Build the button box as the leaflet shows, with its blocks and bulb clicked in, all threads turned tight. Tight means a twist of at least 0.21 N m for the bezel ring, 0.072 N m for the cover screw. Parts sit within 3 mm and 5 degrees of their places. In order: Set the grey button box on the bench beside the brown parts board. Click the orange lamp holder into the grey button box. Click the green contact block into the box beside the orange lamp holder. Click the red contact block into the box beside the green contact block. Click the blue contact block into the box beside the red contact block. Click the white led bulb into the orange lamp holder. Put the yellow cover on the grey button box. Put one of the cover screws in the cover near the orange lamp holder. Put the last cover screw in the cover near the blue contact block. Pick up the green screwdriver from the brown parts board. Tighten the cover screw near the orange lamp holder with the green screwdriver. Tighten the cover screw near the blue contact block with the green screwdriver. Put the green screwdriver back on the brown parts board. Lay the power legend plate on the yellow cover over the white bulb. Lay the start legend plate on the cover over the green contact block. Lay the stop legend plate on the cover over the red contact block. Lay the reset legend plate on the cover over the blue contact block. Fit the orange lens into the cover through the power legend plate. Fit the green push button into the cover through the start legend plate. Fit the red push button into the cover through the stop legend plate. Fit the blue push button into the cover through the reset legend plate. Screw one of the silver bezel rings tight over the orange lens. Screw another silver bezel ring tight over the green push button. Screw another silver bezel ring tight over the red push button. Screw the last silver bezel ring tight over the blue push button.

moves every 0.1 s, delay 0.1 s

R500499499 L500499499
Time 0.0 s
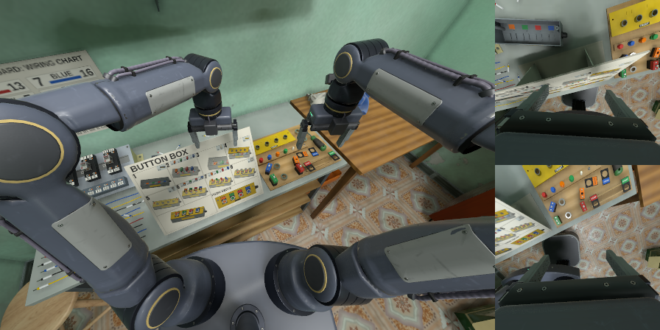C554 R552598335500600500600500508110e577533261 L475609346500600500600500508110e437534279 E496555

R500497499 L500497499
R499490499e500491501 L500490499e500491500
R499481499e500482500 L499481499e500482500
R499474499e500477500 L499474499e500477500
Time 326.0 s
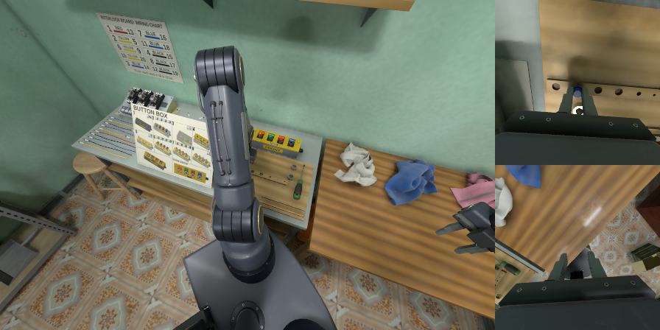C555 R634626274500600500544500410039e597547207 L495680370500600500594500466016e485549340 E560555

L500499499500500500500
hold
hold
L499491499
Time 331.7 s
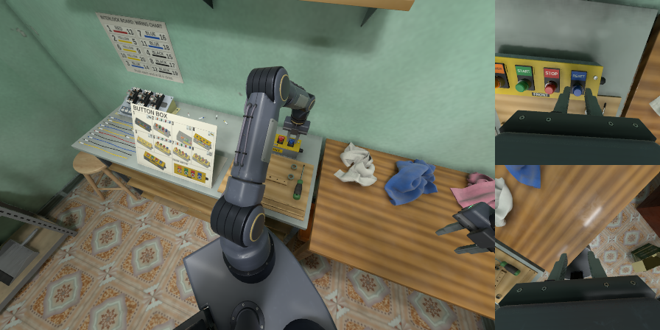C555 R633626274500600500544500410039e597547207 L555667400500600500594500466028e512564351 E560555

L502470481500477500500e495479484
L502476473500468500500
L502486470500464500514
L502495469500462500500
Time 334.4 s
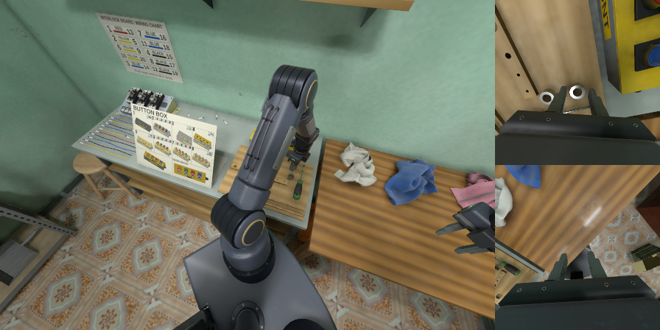C555 R633626274500600500544500410039e597547207 L557683373500600500564500577042e525559342 E560555

hold
hold
L499499499500500499460
L499499499500500499460
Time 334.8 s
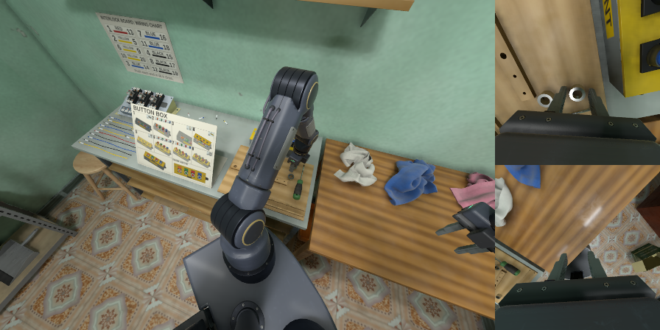C555 R633626274500600500544500410039e597547207 L557685373500600500564500577042e526560343 E560555

L499499499500500500460
L500499499
L500499499500500500468
hold
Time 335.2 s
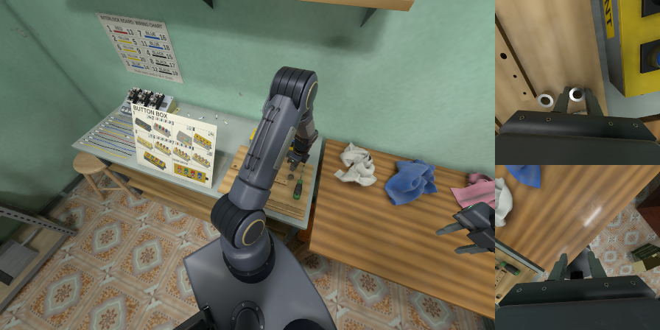C555 R633626274500600500544500410039e597547207 L557685372500600500564500577029e526560343 E560555

hold
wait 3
L499491500e495496499
L500481500e491490495
L500466499e486482489
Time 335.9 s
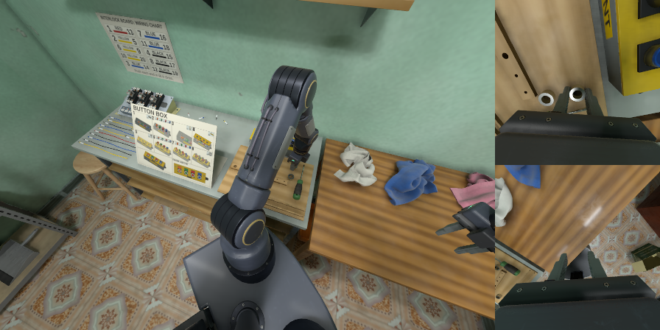C555 R633626274500600500544500410039e597547207 L557682373500600500564500577029e525560343 E560555

L499456499e483476485
L495447503500496500500e479474482
L490447509500491500500e477476483
L480460519500481500500e480486490
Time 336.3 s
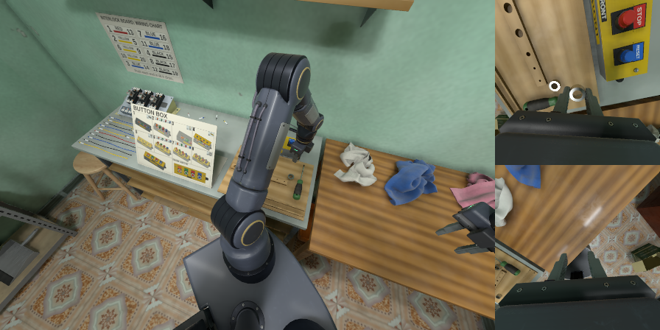C555 R633626274500600500544500410039e597547207 L556664374500600500561500579029e517550337 E560555

L470473530500471500500e484494498
L461489538500464501500
L457496542500460500500
L456500543500458500500
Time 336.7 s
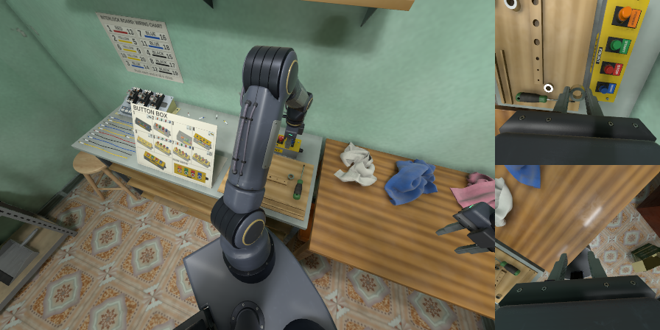C555 R633626274500600500544500410039e597547207 L546655385500600500530500595029e510546335 E560555

L456500544500458500500
L458500542500460500500
L460501539501462500500
L465508533501467501500
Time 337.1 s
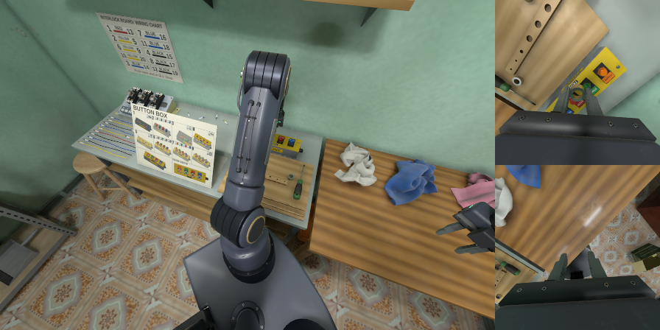C555 R633626274500600500544500410039e597547207 L528655403501600499471501596029e509551341 E560555

L472515527501474501500
L484518515500485500500
L494517505
L500509499501499500500
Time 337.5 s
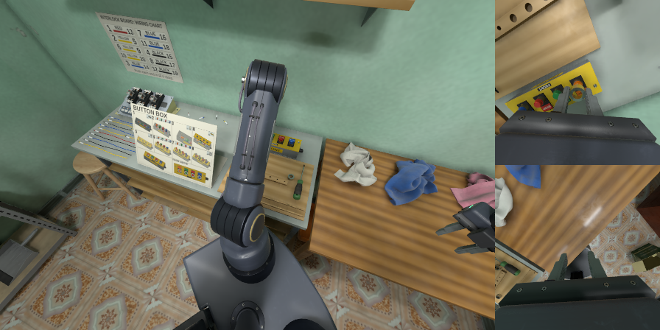C555 R633626274500600500544500410039e597547207 L516660414500600499437501578029e510559348 E560555

L500503498
hold
hold
hold
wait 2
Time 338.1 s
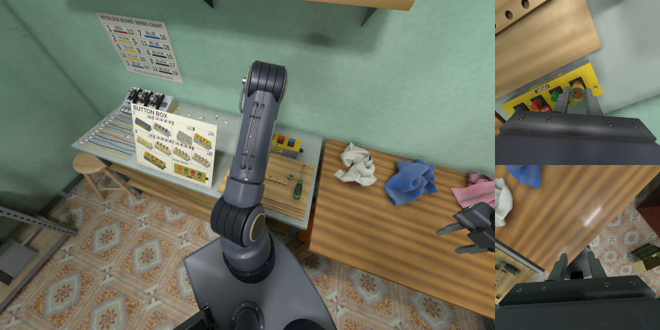C555 R633626274500600500544500410039e597547207 L516663414500600500437500577029e510560349 E560555

L500499499
L500500499
L500502499
L500503499
L500504499
L499505499
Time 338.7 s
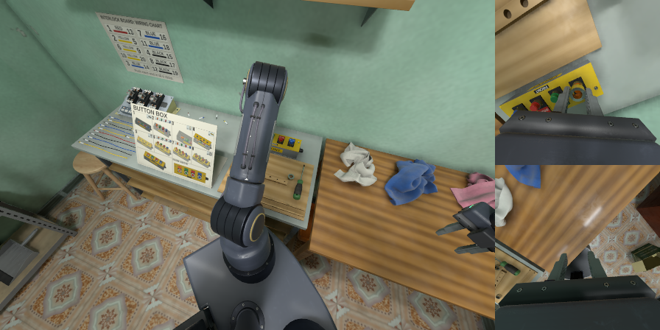C555 R633626274500600500544500410039e597547207 L516664414500600500437500577029e510561350 E560555

L499505499
L500505499
L500504499
L500504499
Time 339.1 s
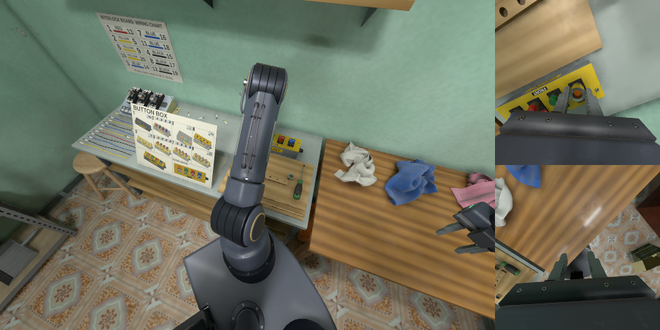C555 R633626274500600500544500410039e597547207 L516667414500600500437500577029e511562350 E560555

L499504498
L500505498
L500499499
hold
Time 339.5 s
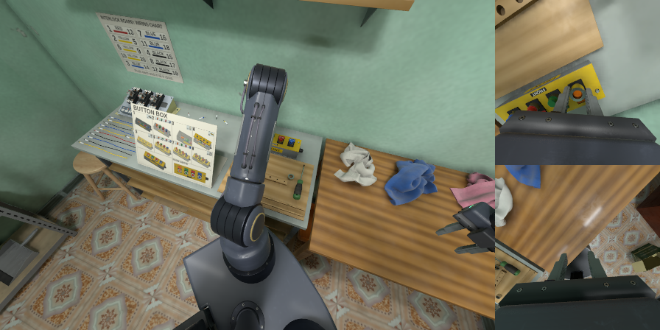C555 R633626274500600500544500410039e597547208 L516668415500600500437500577029e511563351 E560555

hold
L499499498
hold
hold
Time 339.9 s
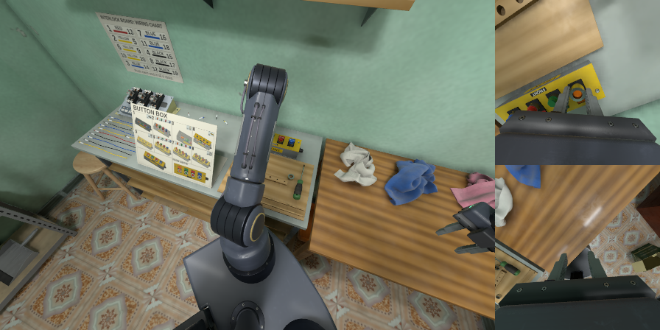C555 R633626274500600500544500410039e597547207 L516668414500600500437500577029e511563351 E560555

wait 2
L500500499
hold
L499500499
L498500499
L498500498
hold
L499500497
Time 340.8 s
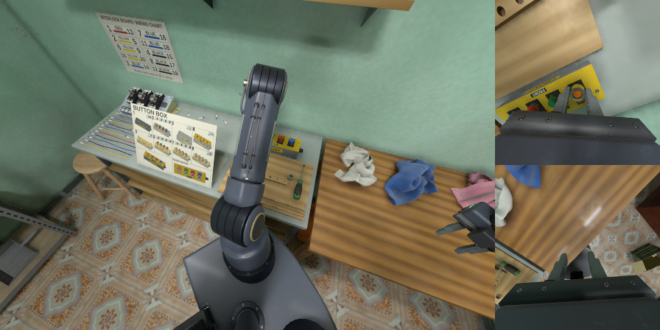C555 R633626274500600500544500410039e597547207 L516668414500600500437500577029e511563351 E560555

hold
L500500497
L501500498
hold
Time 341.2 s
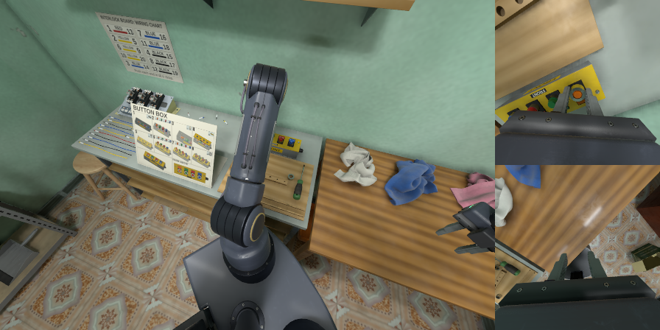C555 R633626274500600500544500410039e597547207 L516668414500600501437500577029e511563351 E560555

L501500499
L500499500
L500499500
L499499499
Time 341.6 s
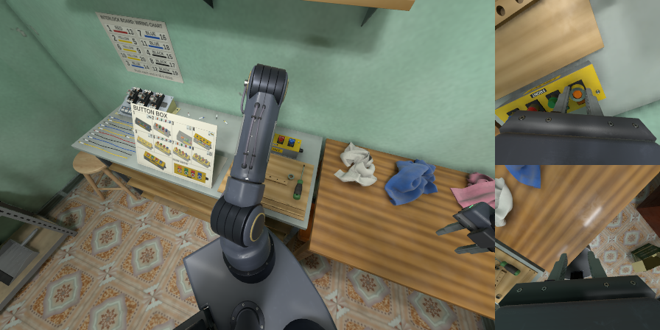C555 R633626274500600500544500410039e597547207 L516668414500600500437500577029e511563351 E560555

L499500498
hold
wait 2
L500499499
L500501499
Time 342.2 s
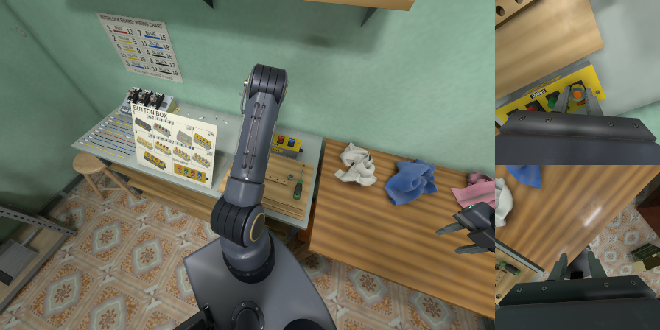C555 R633626274500600500544500410039e597547207 L516669414500600500437500577029e511563351 E560555

hold
hold
L500500499500504500500
L500500499500524500500
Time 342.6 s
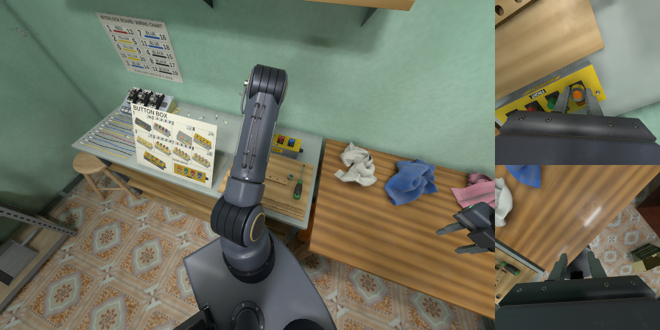C555 R633626274500600500544500410039e597547207 L516669414500600500437500578029e511564351 E560555

L500500499500545500500
L500500499500557500500
L500500499500559500500
L500500499500561500500
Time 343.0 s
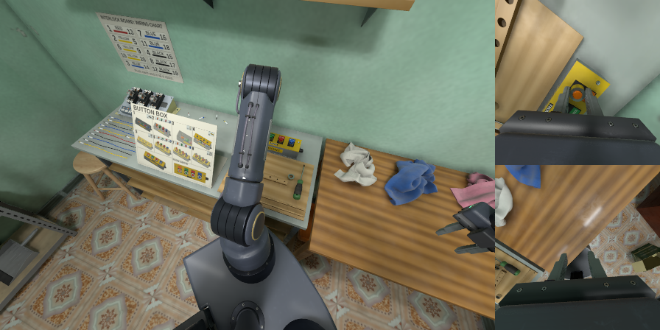C555 R633626274500600500544500410039e597547207 L516669414500600500494500600029e508563352 E560555

L500500499500561500500
L500500499500560500500
L500500499500560500500
L500500499499560500500
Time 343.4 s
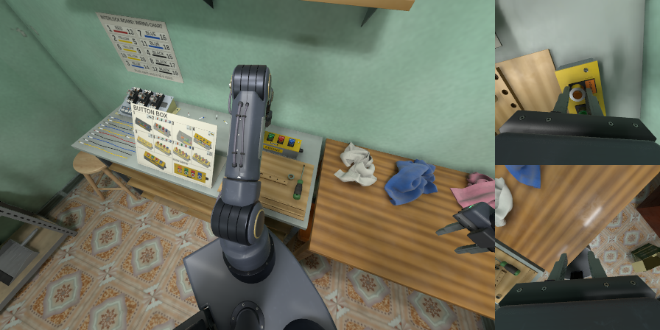C555 R634626274500600500544500410039e597547207 L516669414500600500572500570029e502563353 E560555

L500500499499559500500e483504504
L499500499500559500500
L499500499500560500500
L499500499500560500500
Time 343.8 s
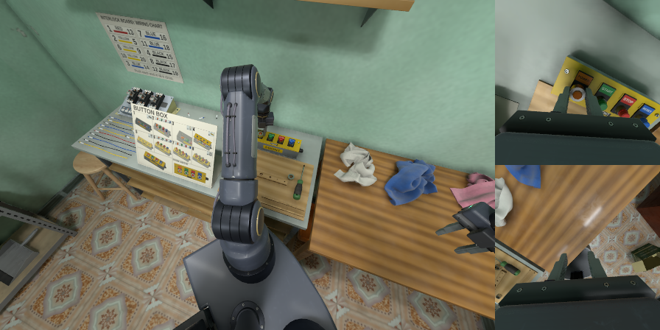C555 R634626274500600500544500410039e597547207 L516670414500600500600500504029e495565354 E560555

L499500499500560500500
L499500499500559500500
L499500499500559500500
L499500499500561500500
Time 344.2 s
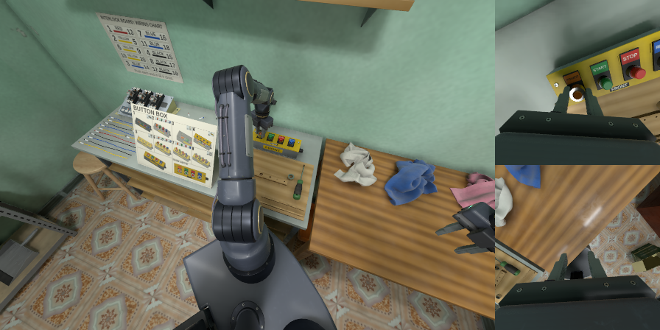C555 R634626274500600500544500410039e597547207 L516670414500600500560500420029e490566355 E560555

L499500499500559500500
L499500499500560500500
L499500499500559500500e486508503
L499500499500560500500
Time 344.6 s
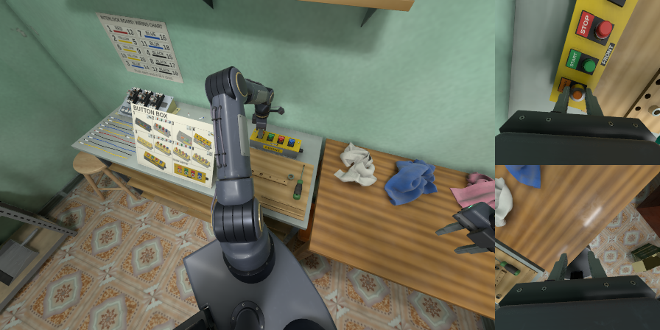C555 R634626274500600500544500410039e597547207 L516670414500600500481500402029e485568356 E560555

L499500499500560500500
L499500499500559500500
L499500499500560500500
L499500499500559500500
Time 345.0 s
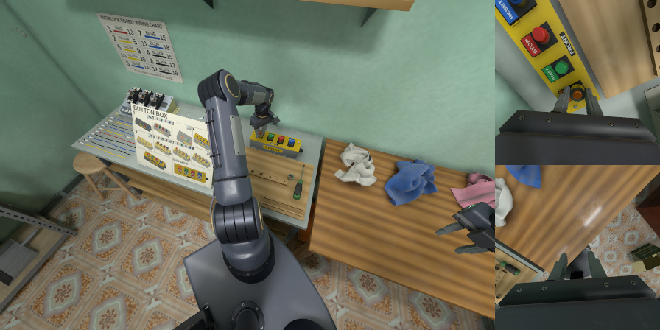C555 R634626274500600500544500410039e597547207 L516670414500600500414500449029e480571357 E560555

L499500499500559500500
L499500499500551500500
L499500499500546500500e491510503
L500500499500538500500e487514503
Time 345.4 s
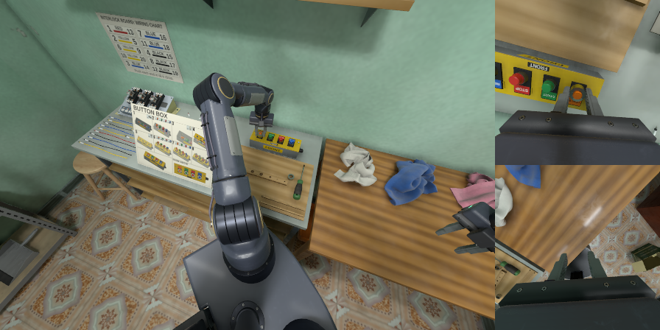C555 R634626274500600500544500410039e597547207 L516670414500600500403500525029e476573358 E560555

L500500499500524500500
hold
hold
hold
